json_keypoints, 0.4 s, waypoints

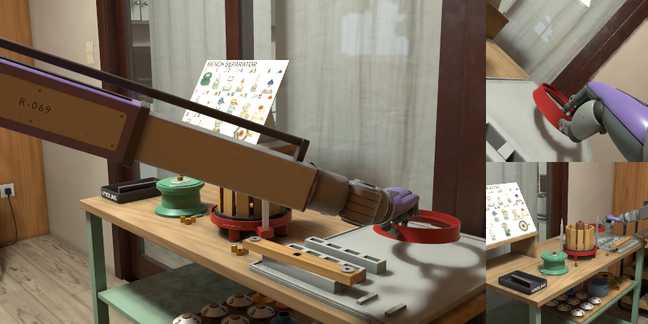R 876 -237 92, 56 13 -82, 78 25 57, 2, tips 14 37 121, 23 56 121, 2 52 123, -8 29 65, -17 31 57. Base. Camera -13 -948 456, 56 80 -20, 82 -58 -2
{"arm": {"points": [808.8, -253.2, 190.1, 867.0, -240.1, 85.4, 884.1, -234.5, 97.9], "thumb": [14.3, 36.8, 121.4], "index": [23.0, 55.8, 121.4], "middle": [2.2, 51.6, 122.6], "ring": [-7.7, 29.4, 64.6], "little": [-17.3, 30.8, 57.5]}, "base": [0.0, 0.0, 0.000]}

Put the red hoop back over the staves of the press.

{"arm": {"points": [791.1, -217.4, 228.1, 849.6, -200.3, 124.2, 864.8, -194.5, 135.7], "thumb": [16.8, 56.1, 113.2], "index": [21.7, 47.9, 118.9], "middle": [4.9, 41.4, 117.0], "ring": [-7.8, 29.6, 64.0], "little": [-16.9, 30.9, 57.2]}}
